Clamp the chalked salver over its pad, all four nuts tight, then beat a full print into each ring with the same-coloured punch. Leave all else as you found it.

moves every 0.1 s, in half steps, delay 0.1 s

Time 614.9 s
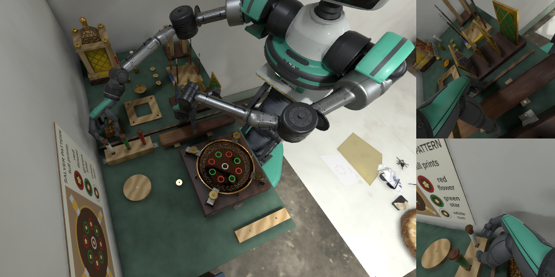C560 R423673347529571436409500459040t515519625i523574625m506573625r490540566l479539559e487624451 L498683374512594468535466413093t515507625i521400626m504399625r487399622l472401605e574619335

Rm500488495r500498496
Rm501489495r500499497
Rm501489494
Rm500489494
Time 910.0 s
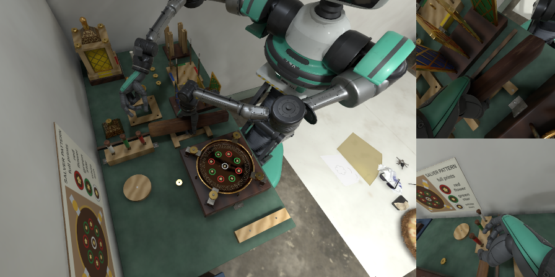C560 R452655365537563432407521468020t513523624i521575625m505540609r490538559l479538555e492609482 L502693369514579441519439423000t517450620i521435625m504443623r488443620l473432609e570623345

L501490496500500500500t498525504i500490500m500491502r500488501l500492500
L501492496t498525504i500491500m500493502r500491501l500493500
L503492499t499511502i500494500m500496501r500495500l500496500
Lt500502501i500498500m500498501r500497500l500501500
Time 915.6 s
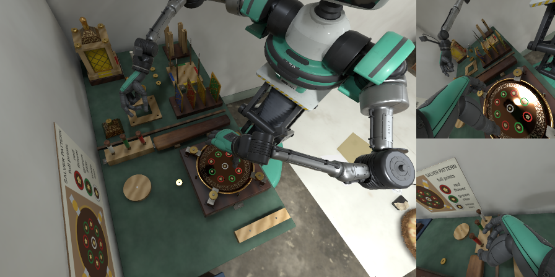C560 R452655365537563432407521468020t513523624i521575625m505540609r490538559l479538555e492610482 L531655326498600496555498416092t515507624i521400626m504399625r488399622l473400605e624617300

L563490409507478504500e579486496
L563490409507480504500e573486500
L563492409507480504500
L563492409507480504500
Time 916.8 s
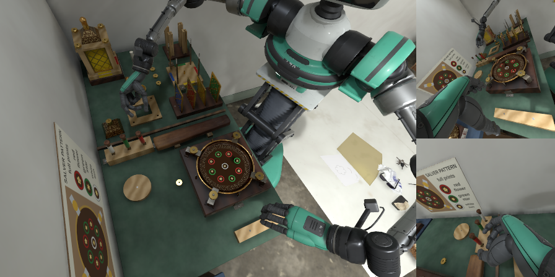C560 R452655365537563432407521468020t513523624i521575625m505540609r490538559l479538555e492609482 L566650274486599508583516447092t515507624i521400626m504399625r488399622l473400605e659611302

L508498488
hold
L500500500500500500500
Rt502501500i502497500m500507505r500501503l500500503
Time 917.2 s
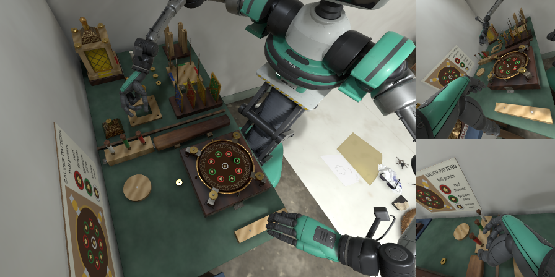C560 R452655365537563432407521468020t513523624i521575625m505540609r490538559l479538555e492609482 L569650270485599509584517449092t515507624i521400626m504399625r488399622l473400605e659611302

Rt502495500i503500500m501528514r500502507
Rt502490500i502506500m501533513
Rt501485500i501513500m501532510r500502504l500500502
Rt500483500i500517500m501527504
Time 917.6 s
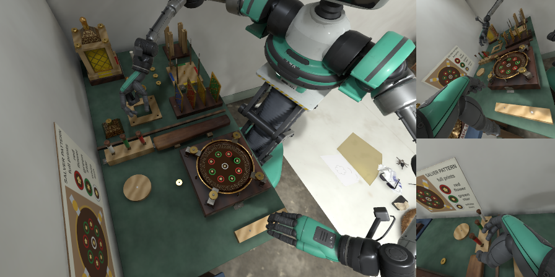C560 R452655365537563432407521468041t515517624i524577625m506568623r490539565l479538558e492609482 L569650270485598509584517449092t515507624i521400626m504399625r488399622l473400605e659611302

Rt500481500i500515500m500525502l500501501
Rt500482499i500515500m500523500l500501501
Rt500485498i500515499m500519499
Rt500491499
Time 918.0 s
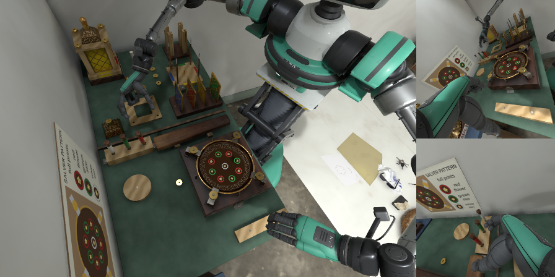C560 R452655365537563432407521468083t515497624i524595625m506595626r490540566l478539559e492609482 L569650270485598509584517449092t515507624i521400626m504399625r488399622l473400605e659611302

Rt500495499
hold
Rt500501500i500496501m500498500
R508500494503494503500t500506501i500491501m500492500
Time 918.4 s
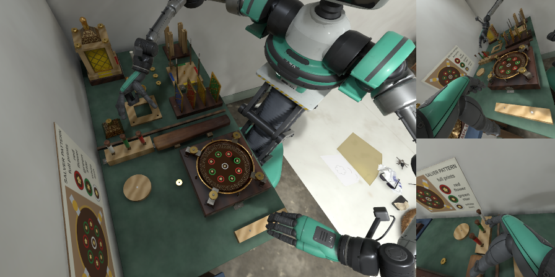C560 R452655365537563432407521468096t515488623i524606624m506606625r490540566l478539559e492609482 L569650270485598509584517449092t515507624i521400626m504399625r488399622l472400605e659611302

R521502488508486507500t500512502i500486501m500487501
R542504473517470514500t500514501i500488500m500487500
R566504458524454522500i500489500m500487501
R585502445528440530500i500489500m500488500
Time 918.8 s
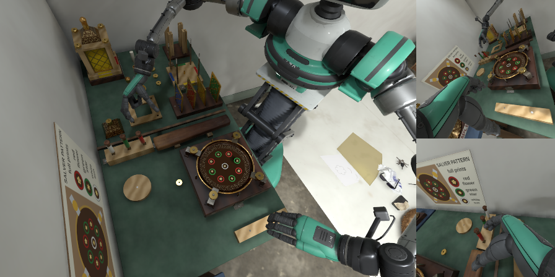C560 R458657361542571443412517457076t515501626i524591626m506593625r490540566l478539559e491610480 L569650270485598509584517449092t515507624i521400626m504399625r488399622l473400605e659611302

R594500442531436535500t500503498i500495500m500489500
R598500441527434540500t500508500i500496500m500495500
R598500441524434543500t500503501m500499500e480504424
R600506442520432544500t500512500i500493499m500496499r500500498l501500499
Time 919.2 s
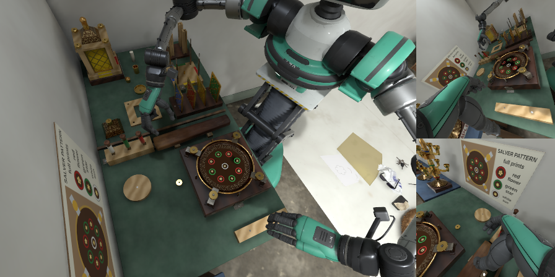C560 R474657352540588474431510428062t515506624i524583626m506582625r490540566l478539559e487614467 L569650270485599509584517449092t515507624i521400626m504399625r488399622l473400605e659611302

R600514444515434545500t500502500i500498500m500499500r499500500l501500500
R594528450510440541500t500502499m500499500r500500501
R583542457505446537500t500500499r500500501l500500501
R562542469502460528500t500501500
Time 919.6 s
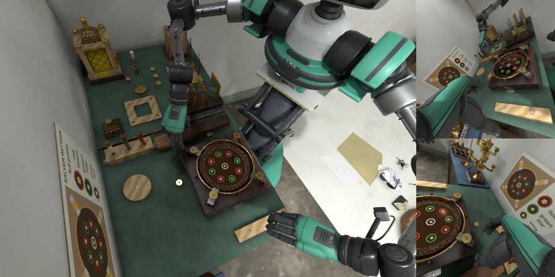C560 R496662341513599499473502404054t515512624i524580626m506580625r490540566l479539559e485615452 L569650270485598509584517449092t515507624i521400626m504399625r488399622l473400605e659611302

R541532482500474519500 L499498502
R522516490499486510500
hold
hold
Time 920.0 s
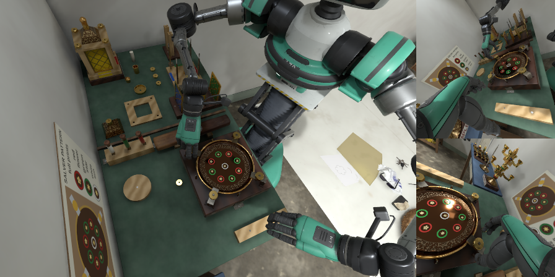C560 R503668338500600500490500400052t515513624i524580626m506580625r490540566l479539560e485618445 L569650270485598509584517449092t515507624i521400626m504399625r488399622l473400605e659611302

R499500502
hold
hold
R499508502t500504500i500496500m500496500
R499518502t500509500i500490500m500491500
